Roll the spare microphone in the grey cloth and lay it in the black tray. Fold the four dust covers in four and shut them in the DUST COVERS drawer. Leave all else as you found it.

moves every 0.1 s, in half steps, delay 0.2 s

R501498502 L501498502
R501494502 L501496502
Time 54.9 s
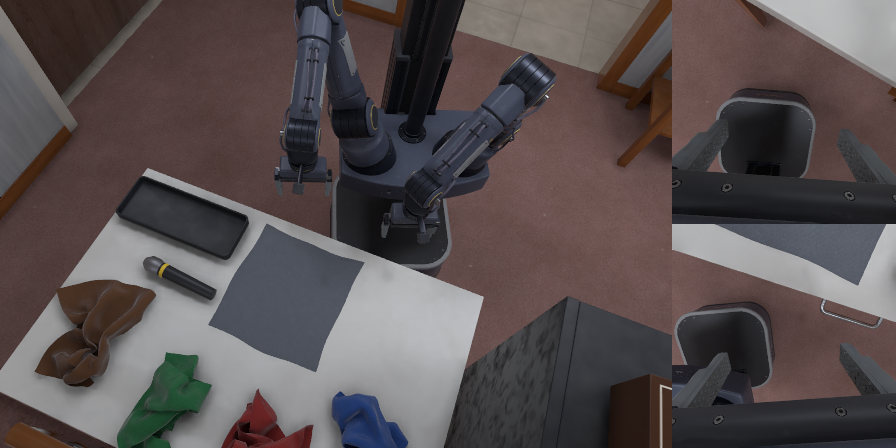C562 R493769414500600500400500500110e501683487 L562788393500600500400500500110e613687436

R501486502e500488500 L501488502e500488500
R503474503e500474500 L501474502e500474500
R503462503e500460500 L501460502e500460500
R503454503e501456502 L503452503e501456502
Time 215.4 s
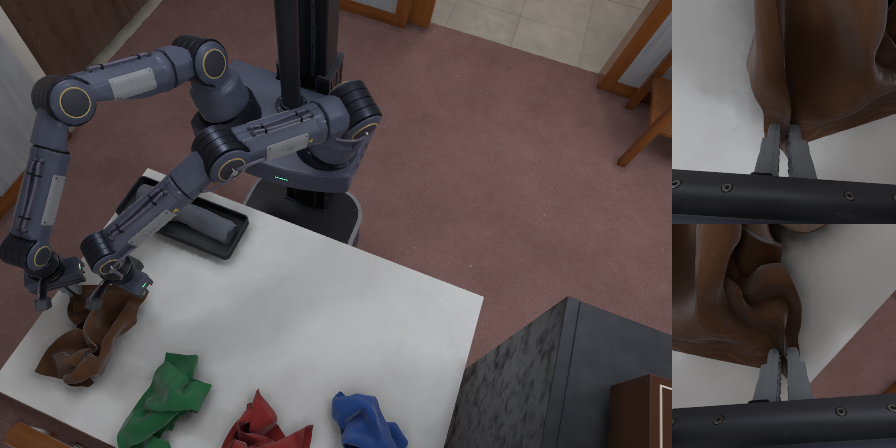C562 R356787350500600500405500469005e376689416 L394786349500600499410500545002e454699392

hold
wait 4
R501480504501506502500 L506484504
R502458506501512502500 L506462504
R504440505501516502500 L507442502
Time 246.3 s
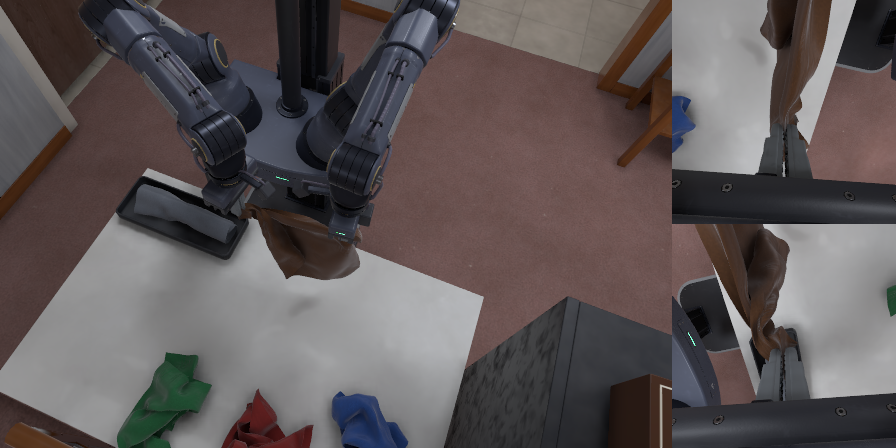C562 R463715373500600500457499409003e411647432 L516715355500600500531500595002e547637426

L498498501500502500500
L499498503
hold
hold
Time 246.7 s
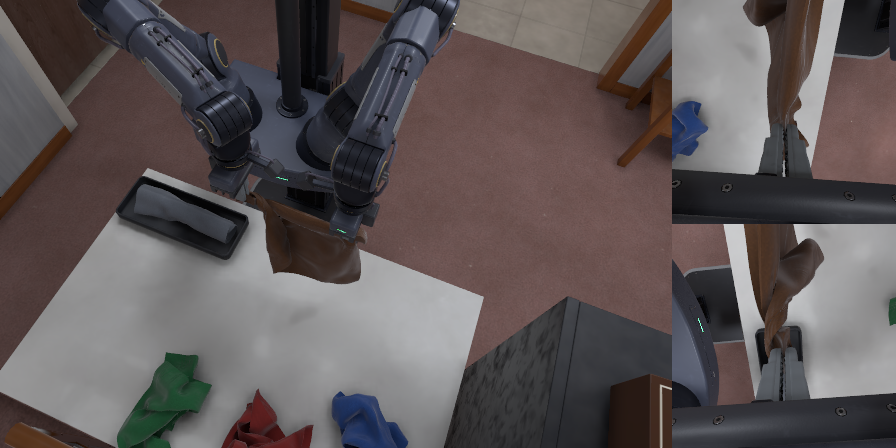C562 R464712375500600500463500407003e411646433 L517712354500600500537500593002e546637426

hold
R499498503500498500500
hold
hold
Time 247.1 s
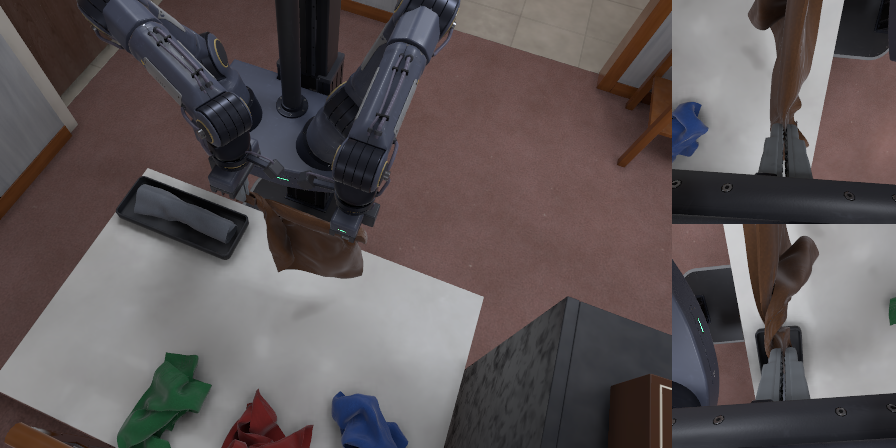C562 R464712375500600500463500407003e411646433 L517712354500600500537500593002e546637426

hold
hold
hold
hold
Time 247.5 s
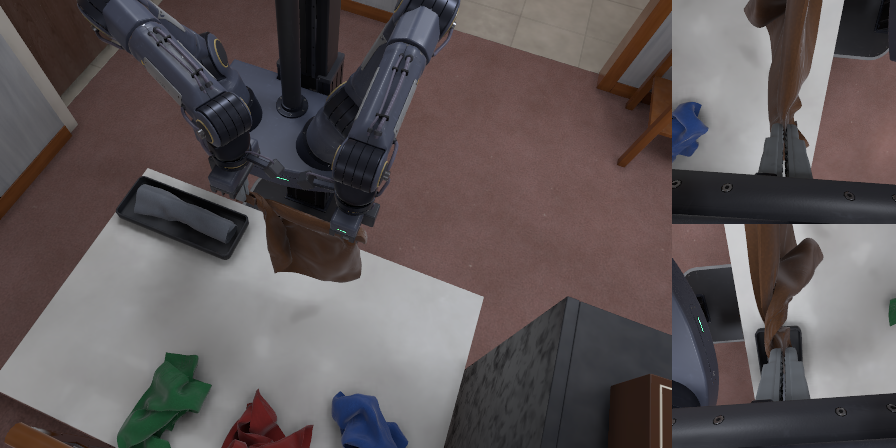C562 R464712375500600500463500407003e411646433 L517712354500600500537500593002e546637426

hold
hold
hold
hold
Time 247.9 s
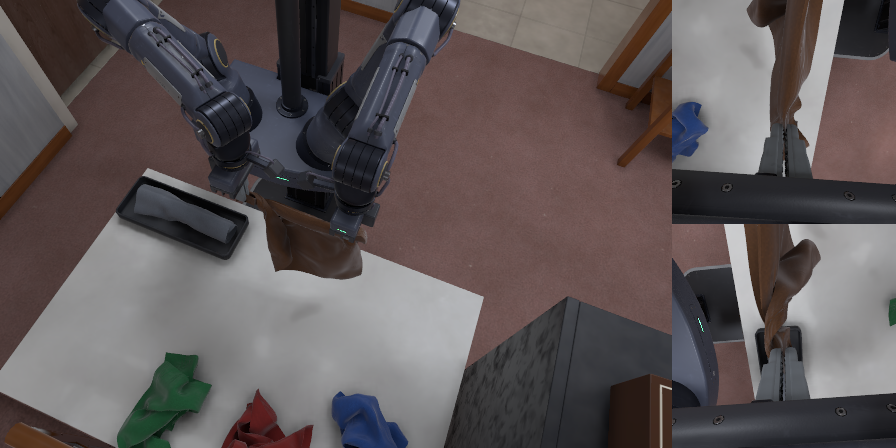C562 R464712375500600500463500407003e411646433 L517712354500600500537500593002e546637426

hold
hold
hold
hold
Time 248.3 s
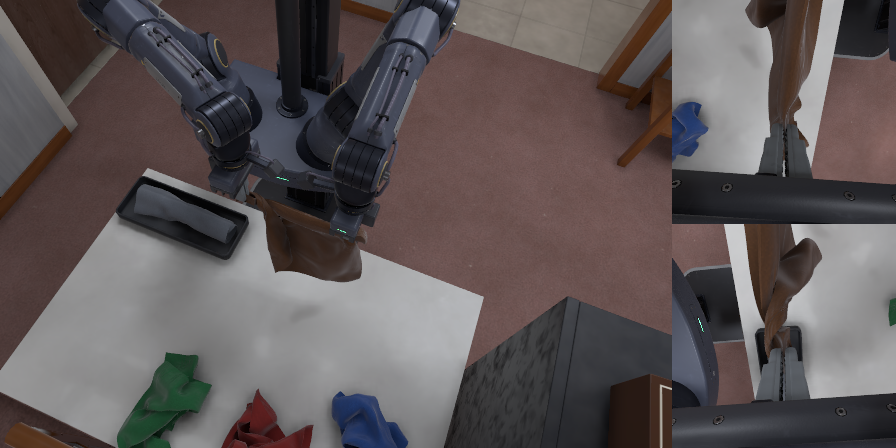C562 R464712375500600500463500407003e411646433 L517712354500600500537500593002e546637426

hold
hold
hold
hold
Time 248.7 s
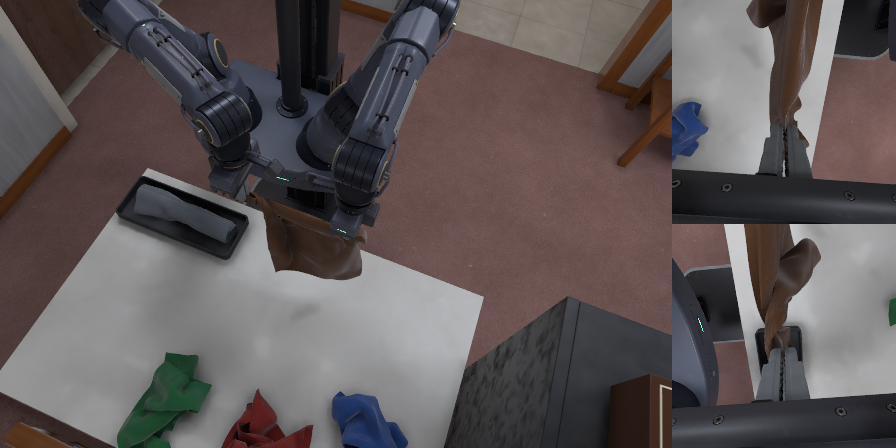C562 R464712375500600500463500407003e411646433 L517712354500600500537500593002e546637426

hold
hold
R499500503500500500519
hold
hold
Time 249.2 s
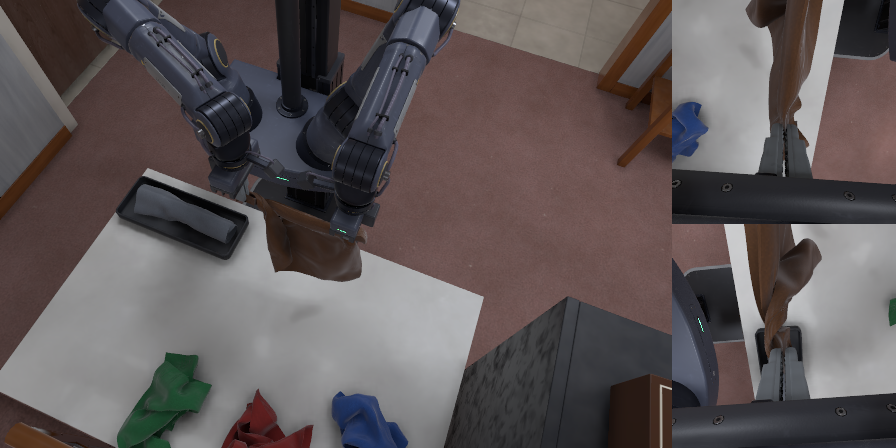C562 R464712375500600500463500407003e411646433 L517712354500600500537500593002e546637426

hold
R500498504500500500523
hold
hold
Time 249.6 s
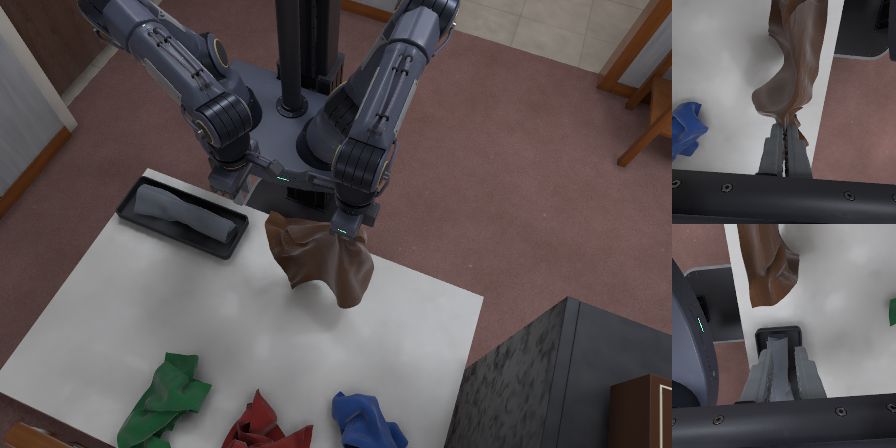C562 R464712375500600500463500407036e411646433 L517712354500600500537500593002e546637426

hold
R499498503500500500505
R491486506
R478470511500500500506
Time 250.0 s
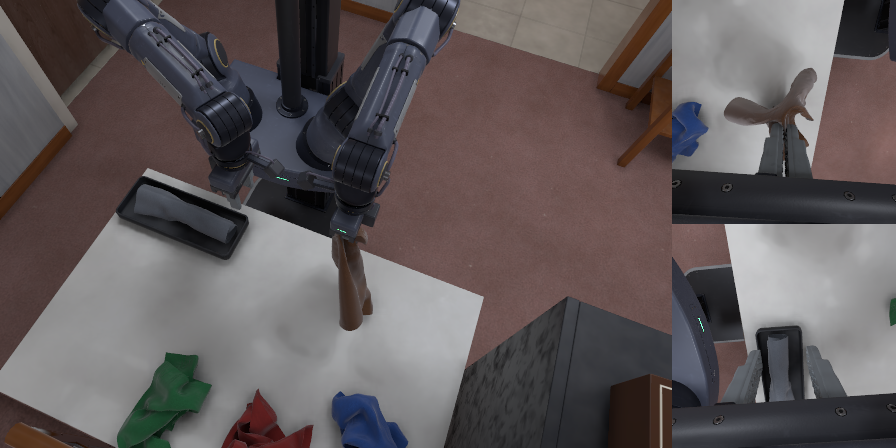C562 R464712375500600500463500407049e411646433 L517712354500600500537500593002e546637426

R469458514
R465456516
R475468512
hold
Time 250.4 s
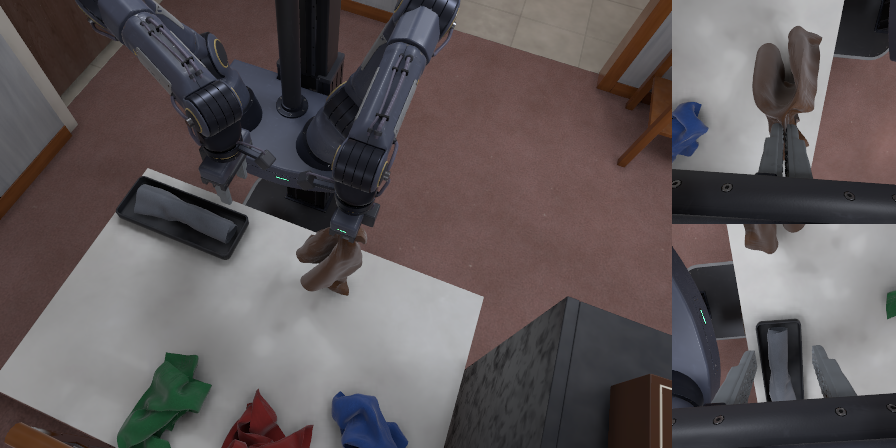C562 R459705377500600500463500407055e408644437 L517712354500600500537500593002e546637426

hold
hold
hold
hold
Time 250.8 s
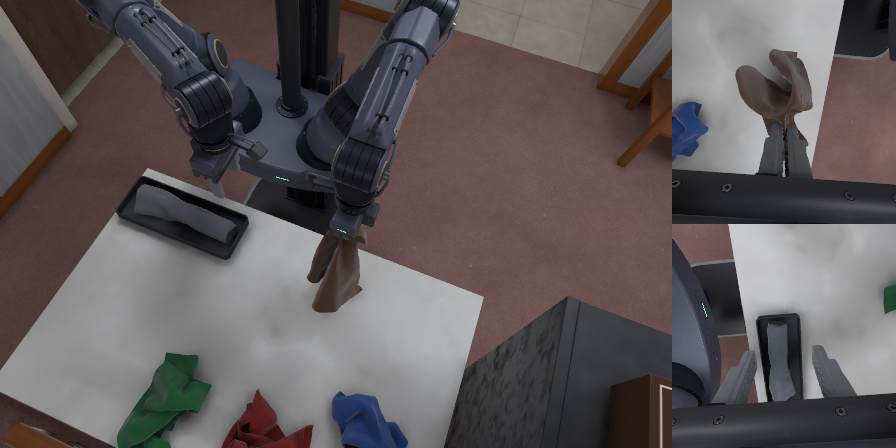C562 R457703378500600500463500407055e408644439 L517712354500600500537500593002e546637426

R499498503
hold
hold
hold
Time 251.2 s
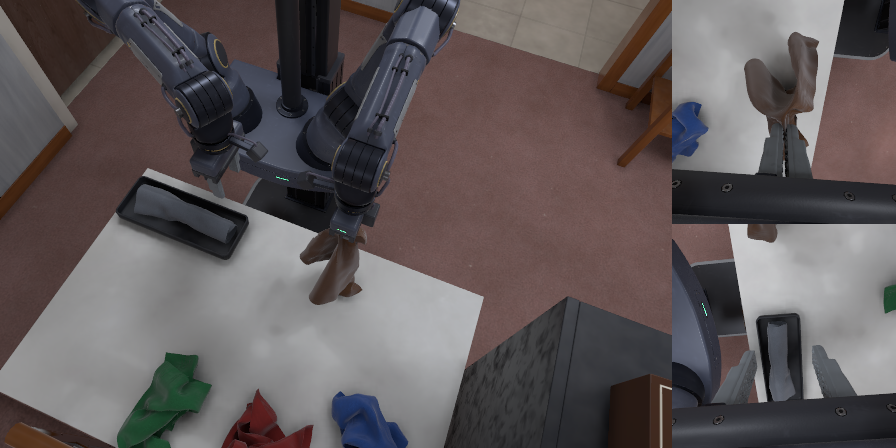C562 R457703378500600500463500407055e408644438 L517712354500600500537500593002e546637426

R500494504 L499494503
R500482504e497484499 L499480503e497482499
R501464502e497466499 L499464503e497464499
R501450502e500454500 L499450503e499452498
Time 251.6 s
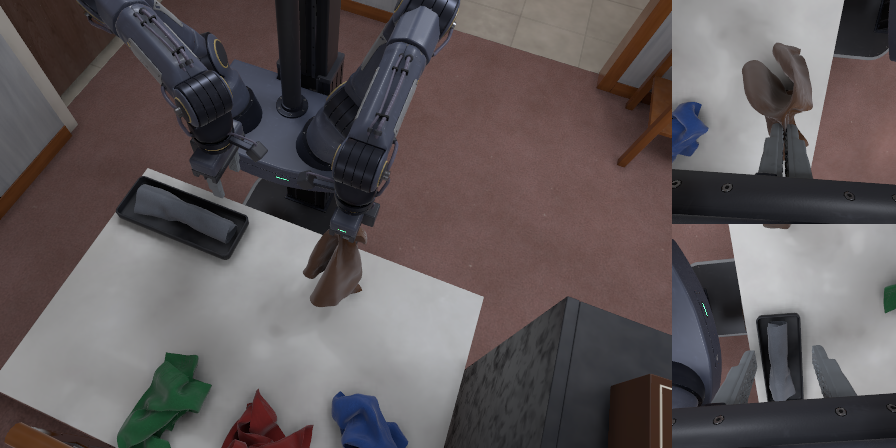C562 R457702378500600500463500407055e408643439 L517711354500600500537500593002e546637426

R499446503e501454502 L501448504e500456500
R499448503e501456502 L501446502e500456500
R499458503e500456500 L499456503e499456498
R499474503e497464499 L499474503e497462497
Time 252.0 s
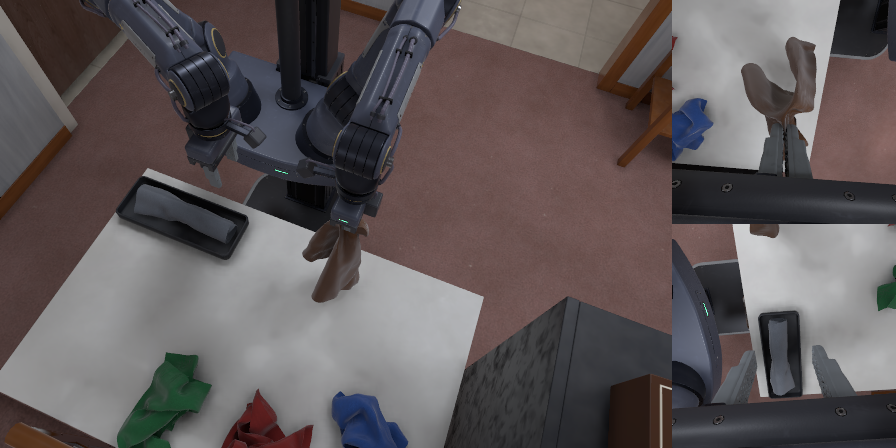C562 R457691378500600500463500407055e408634439 L517700354500600500537500593002e547627426

hold
hold
hold
hold
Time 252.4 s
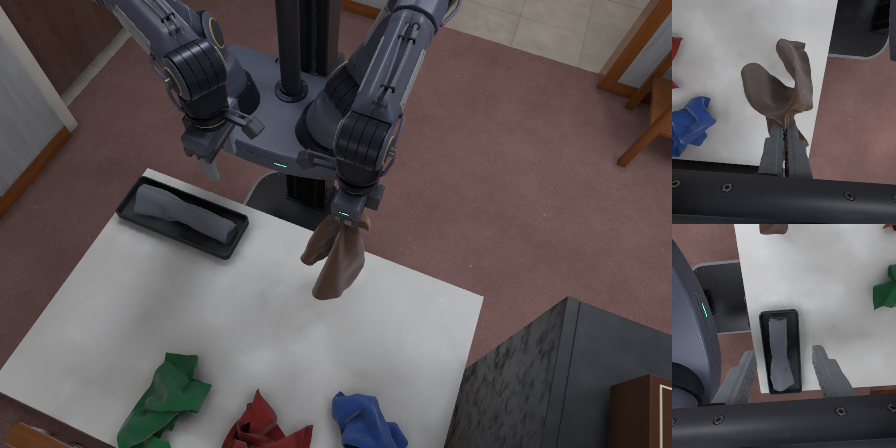C562 R457689378500600500463500407055e407629438 L517697354500600500537500593002e546622426

hold
hold
hold
hold
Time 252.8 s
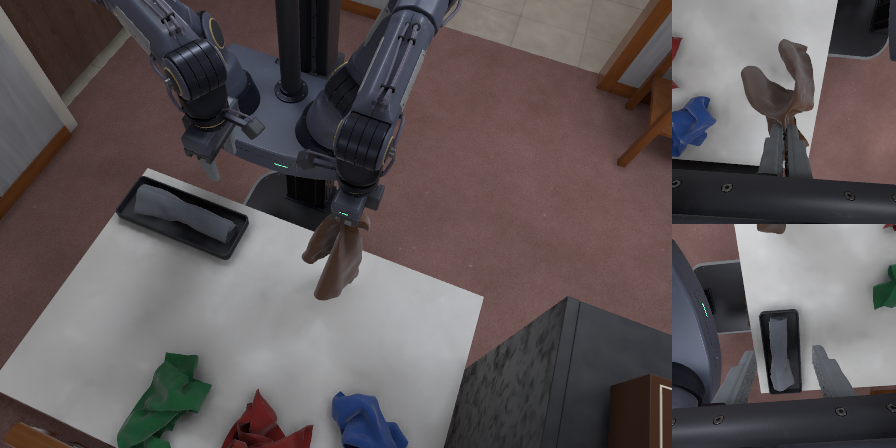C562 R457688378500600500463500407055e408629438 L517697354500600500537500593002e546622426

hold
hold
hold
hold
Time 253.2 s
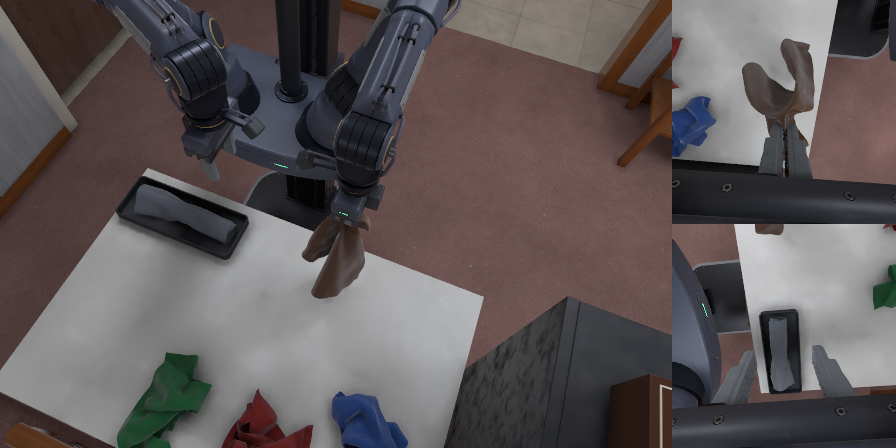C562 R457688378500600500463500407055e408629438 L517697354500600500537500593002e546622426

hold
hold
hold
hold
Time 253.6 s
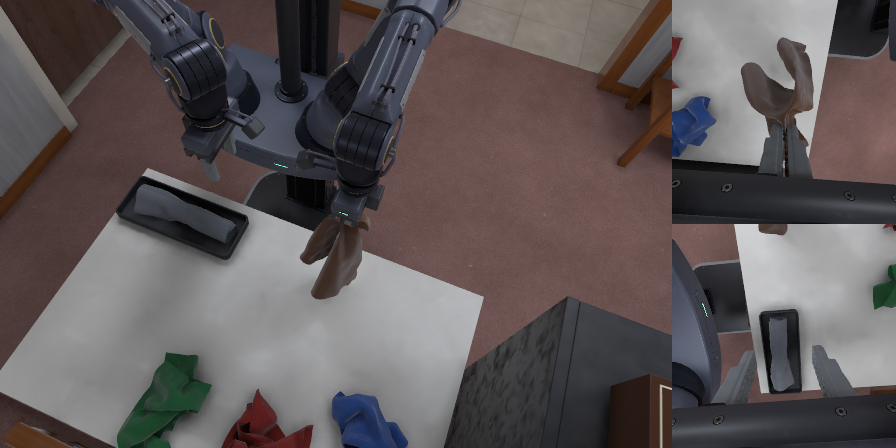C562 R457688378500600500463500407055e408629438 L517697354500600500537500593002e546622426

hold
R483510507494500485500 L486486503
R469520510488500470500 L474474504
R456526515484502464500 L463468504
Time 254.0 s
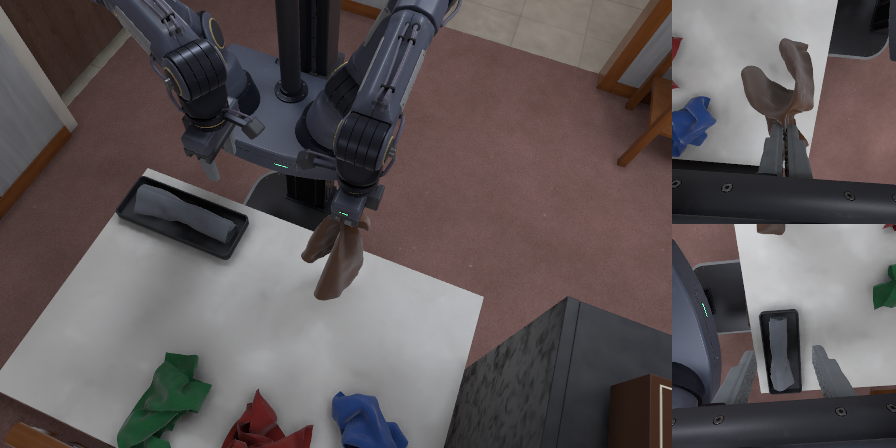C562 R457689378503600499464500407055e406629440 L517697354500600500537500593002e546622426

R460528514485500463500 L463470504
R466530511485500463500 L467472504
R469532510485500463500 L471472503
R471532509485500463500 L471474503
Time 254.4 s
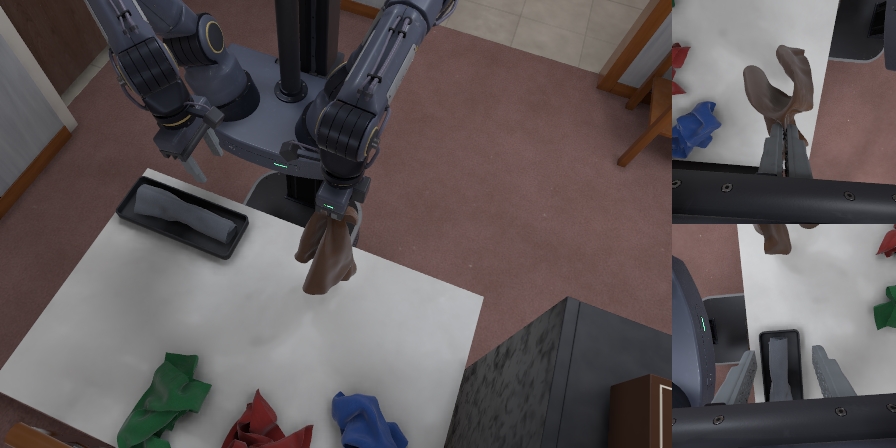C562 R449695380528595489463500407055e394628454 L510691355500600500537500593002e545622424

R473534508485500463500 L470476505
R479534506485500463500 L470478505
R483536505485500463500 L472480507
R484538504484500465500 L474482506
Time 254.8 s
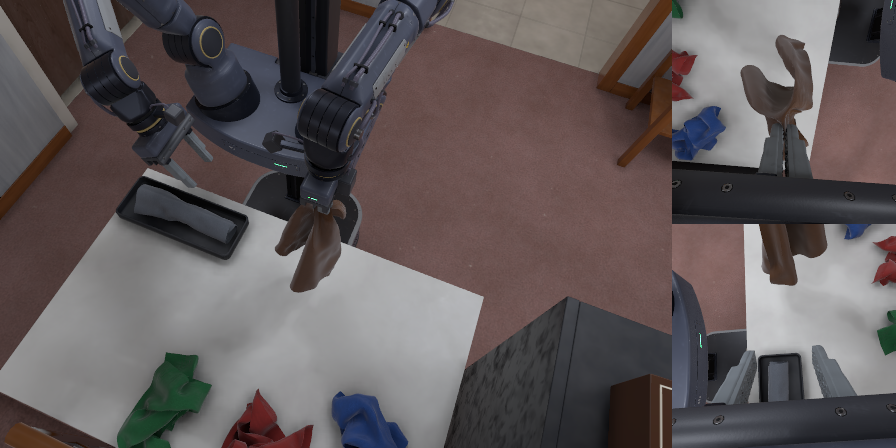C562 R443702381552583480463500407055e388629464 L504686355500600500537500593002e543622423

R486540503485500467500 L474482506
R488542503487500466500 L474482506
R488544503486500465500 L475484508
R487546501486500465500 L475486508
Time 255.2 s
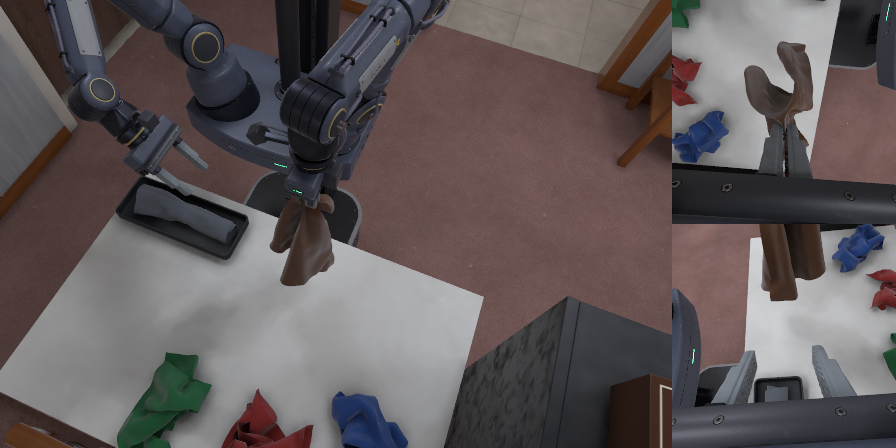C562 R441711382570565472463500407055e378636464 L498682356500600500537500593002e541622422

R490548502485500467500 L475484508
R492552501487500466500 L475486508
R493554503487500466500 L477488507
R492556501486500465500 L477488507
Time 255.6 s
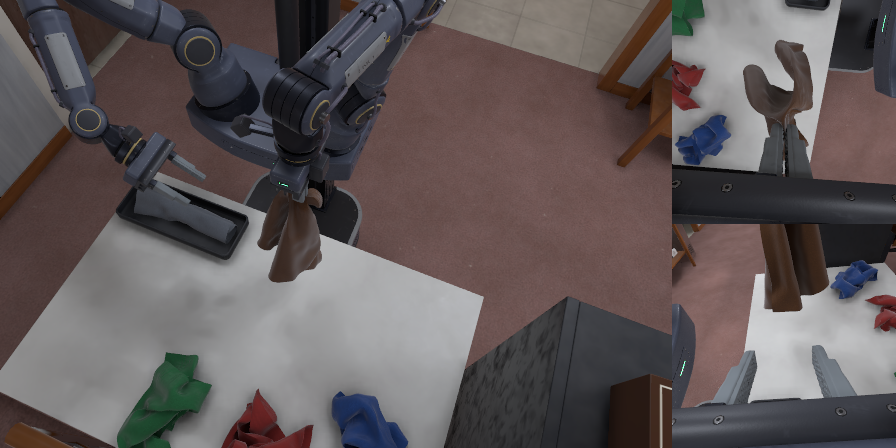C562 R438721381584543467463500407055e360654461 L493679357500600500537500593002e539621421

R494556500485500467500 L480488508
R497558499487500466500 L480490510
R500556500488500468500 L482492509
R500538500492500480500
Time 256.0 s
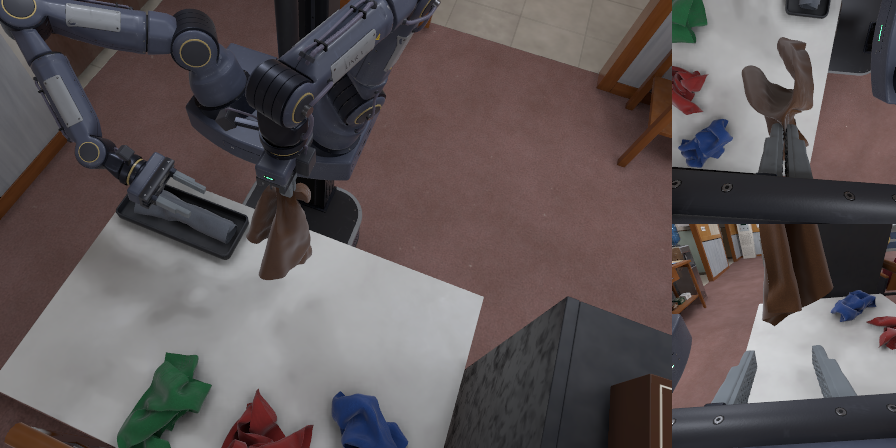C562 R437732381591518464463500407055e347684461 L488677358500600500537500593002e537621420

R501514502 L497498503
hold
hold
R503498501
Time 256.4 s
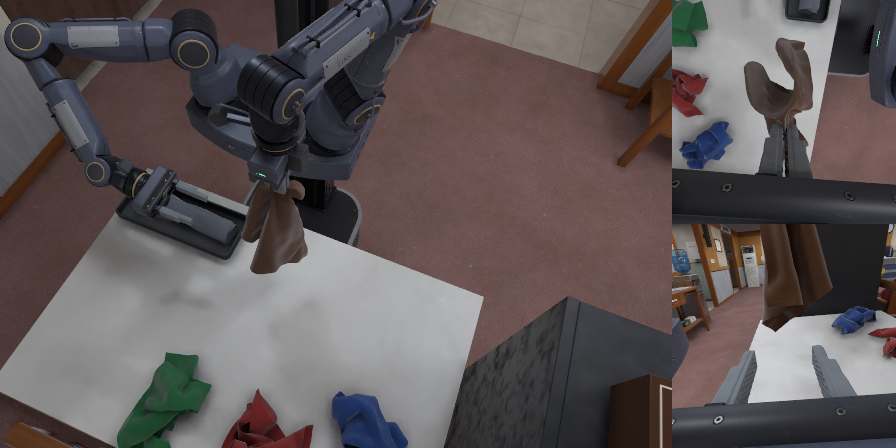C562 R436738381593508463463500407055e345696461 L486677359500600500537500593002e536621420

hold
L504498500
R504498500
hold
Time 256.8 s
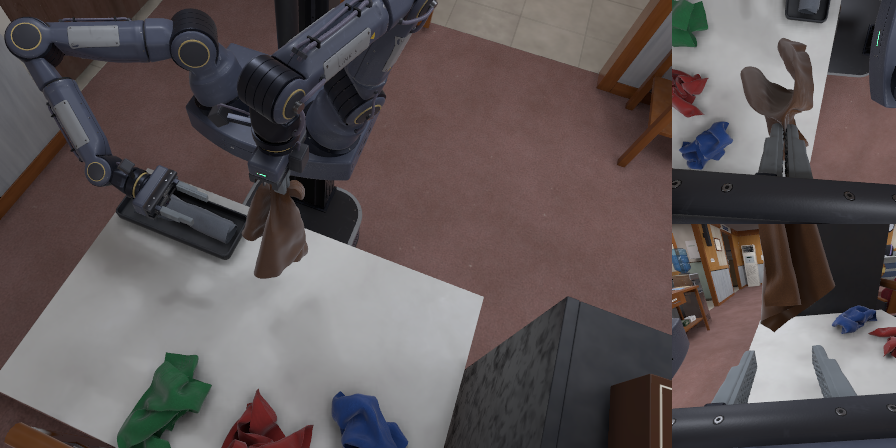C562 R437738381593509463463500407055e345696461 L486677359500600500537500593002e536621420

L503500503
hold
hold
hold
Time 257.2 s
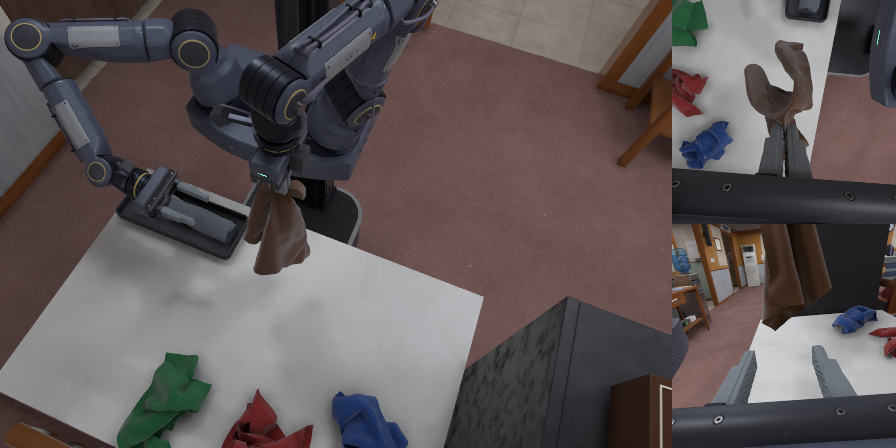C562 R437738381593509463463500407055e345696461 L487677359500600500537500593002e536621420

hold
hold
hold
hold
